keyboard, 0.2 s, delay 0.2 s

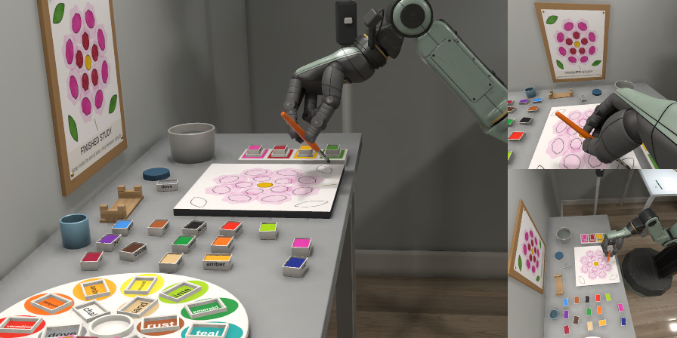R 68 323 1272, -32 82 -47, -82 0 57, 6, tips 19 43 149, 31 67 150, 8 68 149, -14 52 68. Camera 425, -2 29 96, 100 5 0

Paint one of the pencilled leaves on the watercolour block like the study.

> a1 f1 s11 x6
